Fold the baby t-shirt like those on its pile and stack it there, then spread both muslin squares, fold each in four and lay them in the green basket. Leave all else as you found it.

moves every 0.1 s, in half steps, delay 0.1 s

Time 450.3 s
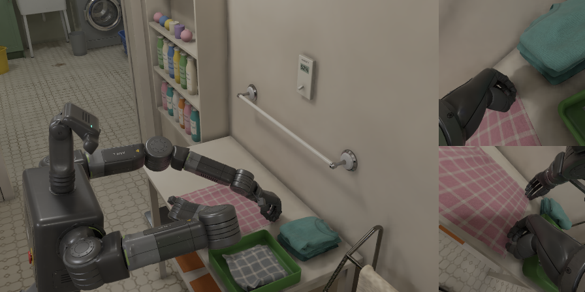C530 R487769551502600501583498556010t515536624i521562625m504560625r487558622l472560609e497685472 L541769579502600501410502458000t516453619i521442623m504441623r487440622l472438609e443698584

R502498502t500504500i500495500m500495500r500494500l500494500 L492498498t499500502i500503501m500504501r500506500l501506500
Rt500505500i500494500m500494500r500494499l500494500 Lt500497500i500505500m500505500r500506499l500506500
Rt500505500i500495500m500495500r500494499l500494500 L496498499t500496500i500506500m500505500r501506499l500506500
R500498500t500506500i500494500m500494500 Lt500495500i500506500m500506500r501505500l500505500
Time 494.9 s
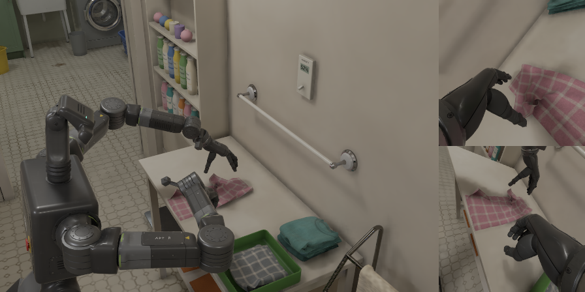C530 R478752573495600506537496593023t515528625i521566625m504566625r488566621l472567609e493702471 L496752639500600500401500490096t515512623i521394624m504394625r487393621l472396602e396685638

L515498466 B500517500
L515498466 B500517500
L513498466e521492488 B500516500
L513496466e519490488 B500516500
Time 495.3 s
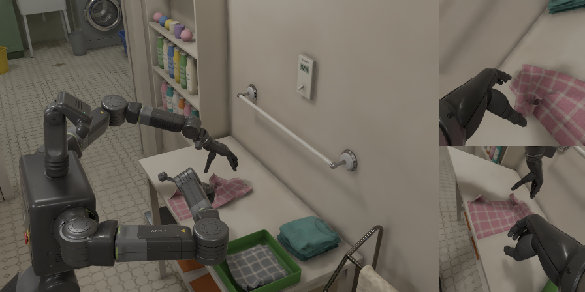C530 R475752580495600506537496593023t515528625i521566625m504566625r488566621l472567609e490702477 L496752640500600500401500490096t515512623i521394624m504394625r487393621l472396602e396684643

L515494468e523492486 B500516500
L515496468 B500515500
L512498470 B500515500
L510498469 B500514500
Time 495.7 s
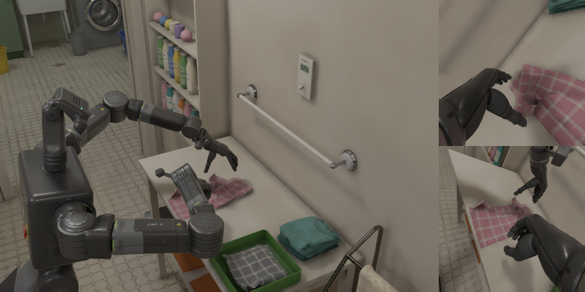C530 R472752586495600506537496593023t515528625i521566625m504566625r488566621l472567609e486702484 L496752639500600500401500490096t515512623i521394624m504394625r487393621l472396602e397682646

L510498471 B500513500
L511498476 B500512500
L511496476 B500511500
L508496479 B500510500
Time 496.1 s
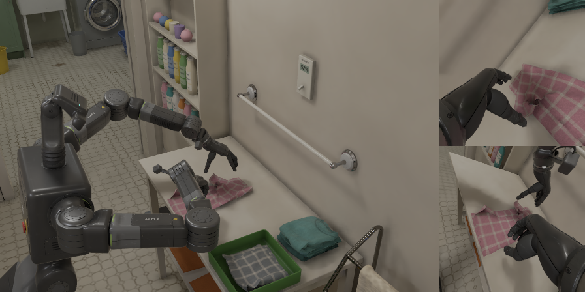C530 R469752592495600506537496593023t515528625i521566625m504566625r488566621l472567609e483702490 L496752639500600500401500490096t515512623i521394624m504394625r487393621l472396602e397682650

L506498481 B500509500
L506498483 B500508500
L505498485 B500506500
L502496488 B500505500
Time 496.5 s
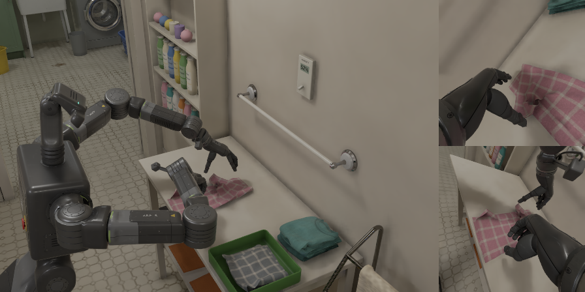C530 R467752595495600506537496593023t515528625i521566625m504566625r488566621l472567609e482702493 L496752639500600500401500490096t515512623i521394624m504394625r487393621l472396602e397682652

L502496492
B500501500
L499498496
L499498496
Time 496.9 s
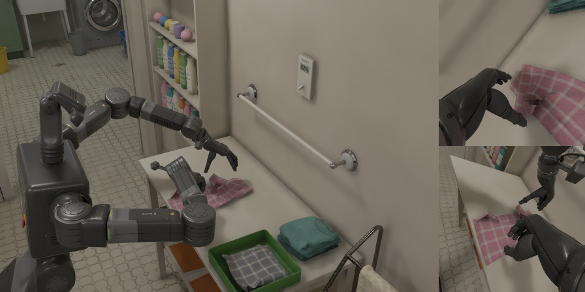C530 R467752596495600506537496593023t515528625i521566625m504566625r488566621l472567609e481702494 L496752639500600500401500490096t515512623i521394624m504394625r487393621l472396602e397682653

hold
hold
L495500503500508498500t500496501i500504501m500505500r500505500l500503502
L490502508500516498500t500493502m500502500r500506500l500504502
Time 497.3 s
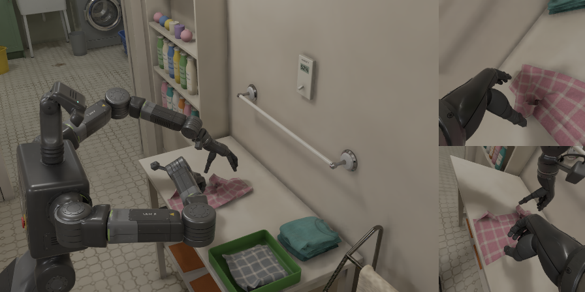C530 R467752596495600506537496593023t515528625i521566625m504566625r488566621l472567609e481702494 L496752639500600500400500490096t515512623i521394624m504394625r487394621l472396602e398682653

L487502512500518498500t500495501i500503501m500501500r500502500l500501501
L490502510498518498500t500494500i500506500m500505500r500504500l500503502
L490502510498520498500m500511500r500505500l501506503
L487504512500520498500t499494500i500506500m500512500r500507500l501508504
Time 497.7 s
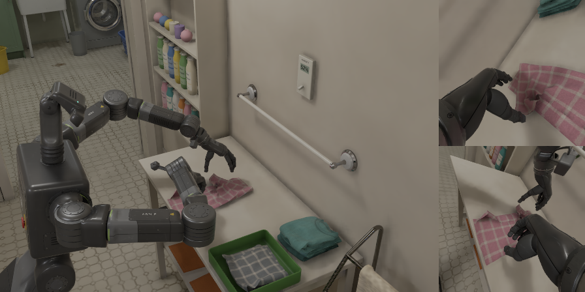C530 R467752596495600506537496593023t515528625i521566625m504566625r488566621l472567609e481702494 L494753642502600499400502505085t516503624i521403626m504402625r488401621l472402606e394686656

L490502510500520498500t499495500i500508500m500511500r500510500l501509504
L490502510500518498500t500492500m500506500r500507500l500505502
L490502510500518498500t500489500i500510500m500505500r500510500l500505501
L488502510500520498500t500488500i500506500m500507500l500507500
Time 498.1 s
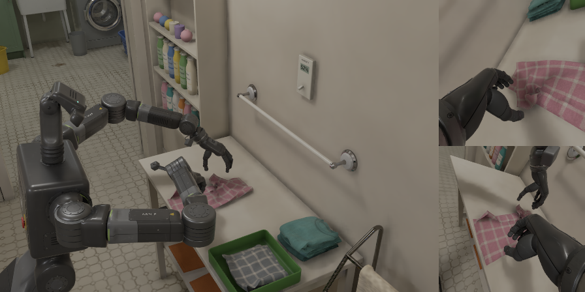C530 R467752596495600506537496593023t515528625i521566625m504566625r488566621l472567609e481702494 L492754644503600500402503519066t515494624i521413626m504413625r488412621l473411609e391690657

L488502510498520498500t500490500i500509500m500510500r500510500l500509500
L490504510498520498500t500495500m500506500l500508499
L490504508500520498500t500493500i500510500m500505500r500506500l499503499
L490502508500518498500t500497500i500505500m500505500r500505500l500504500
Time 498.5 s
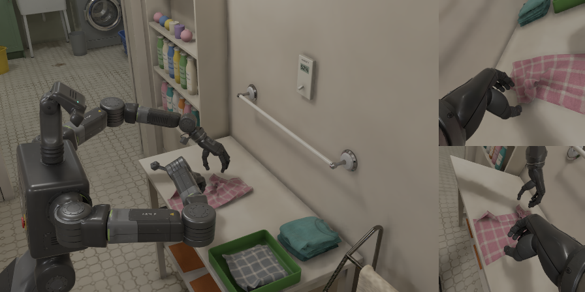C530 R467752596495600506537496593023t515528625i521566625m504566625r488566621l472567609e481702494 L490756647505600498406505533047t515484624i521423626m504422625r488422621l473422609e389695659

L493500505t500497500i500505500m500505500r500505500l500504500
L498498502500504500500i500502500m500501500r500504500l500503500
Lt501493499i500505499m500501499
Lt500499500i500501500m500502500
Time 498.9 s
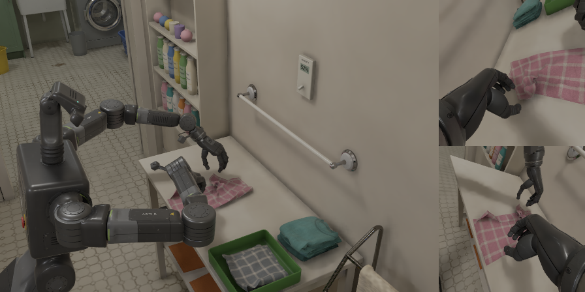C530 R467752596495600506537496593023t515528625i521566625m504566625r488566621l472567609e481702494 L490756648505600498407505537040t515481624i521427626m504425625r488427622l473425609e389696659

Lt500497500i500502500
L498502498502504500500t499500500i501500500r500502500l500501500
L498510500501510504500t500497500i500502500
L498518500503514507500t501492498i500505499m500502499r500503500l500503500
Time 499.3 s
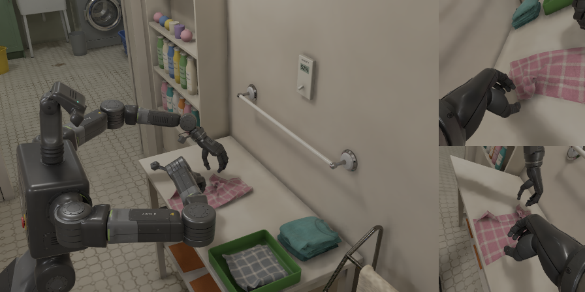C530 R467752596495600506537496593023t515528625i521566625m504566625r488566621l472567609e481702494 L490757648504600499408505540034t515478624i521430625m504428625r488428621l472426609e389696659

L498520500503516507500t500499500i500501500m500501500
L498518500503514505500t500496500i500502500m500502500
L498514500t499502501i500499500
L498512498t500499500i500501500m499500500r500501500l500501500e507502495
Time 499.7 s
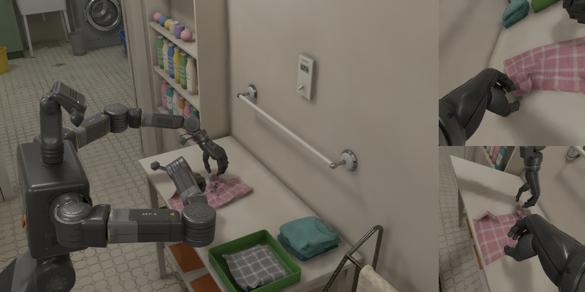C530 R467752596495600506537496593023t515528625i521566625m504566625r488566621l472567609e481702494 L489761648500600500413500549027t515473624i521432625m504430625r488431621l472428609e393700656

L498512498t500495499i500503500m500502500
L498506498t500501500i500499500m500502500
L498502498
hold
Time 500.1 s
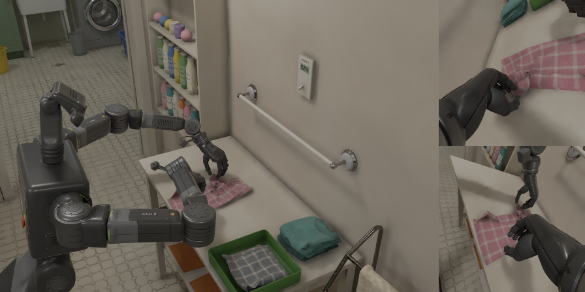C530 R467752596495600506537496593023t515528625i521566625m504566625r488566621l472567609e481702494 L489763648500600500413500548025t515472624i521433625m504431625r488431621l472429609e394700656

Lt500499500i500502500m500502500r500502500l500503500
Lt500497500i500501500m500501500r500503500
Lt501489498i500505499m500502499r500502500
Lt500500501i500499500m499500500
Lt500494499i500504500m500503500
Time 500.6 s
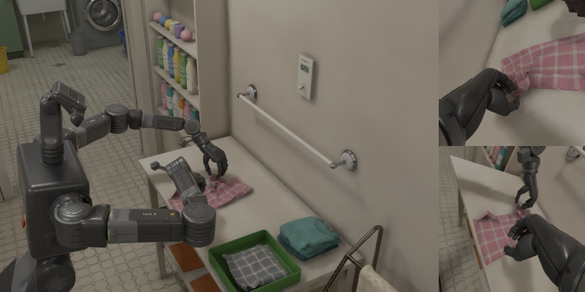C530 R467752596495600506537496593023t515528625i521566625m504566625r488566621l472567609e481702494 L489764648500600500412500548021t515470624i521434625m504433625r488434621l472432609e394700656

Lt499504501i500499501m500501501
Lt500497499i500501500r500503500l500503500
Lt501491498i500504499m500502499
Lt500501500i500501500m500501500
Lt500497499i500503499m500502499
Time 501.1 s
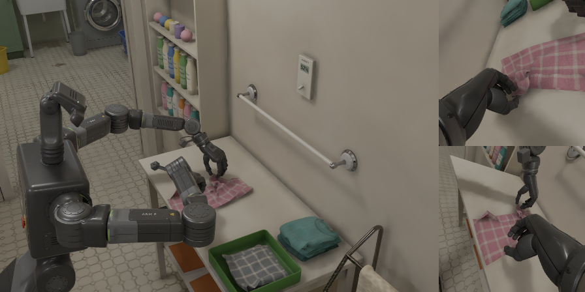C530 R467752596495600506537496593023t515528625i521566625m504566625r488566621l472567609e481702494 L489764648500600500412500548012t516463623i521437625m504436625r488436621l472434609e394700656

Lt499504502i500499501m500501501r500502500l501502500
Lt500503501m500499500r500503500l501503500
Lt501494498i500504499m500502499
Lt500499500i500502500m500502500l500501500
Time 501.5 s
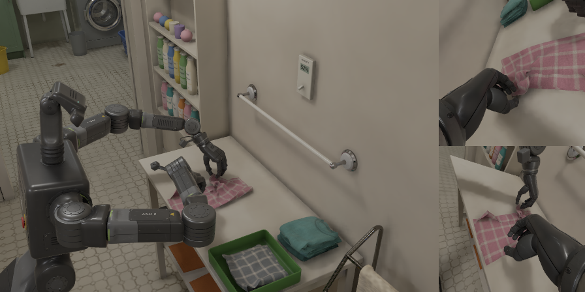C530 R467752596495600506537496593023t515528625i521566625m504566625r488566621l472567609e481702494 L489764648500600500412500548016t515467624i521437625m504436625r488439621l473437609e394700656

Lt500497499i500502499m500501500
Lt501490497i500505498m500502499
Lt502480493i499510497m500505498
Lt501485494
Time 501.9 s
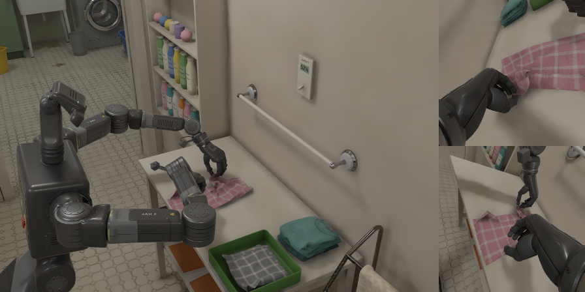C530 R467752596495600506537496593023t515528625i521566625m504566625r488566621l472567609e481702494 L489764648500600500412500548000t516456621i521443623m504440624r488440621l473437609e394700656

Lt499511504i500494502m500499502
Lt500507503i500498501m500497502r500504500l500504500
Lt501500500i500502499m500500501
Lt501486495i500508497m500504498r500504500l500504500
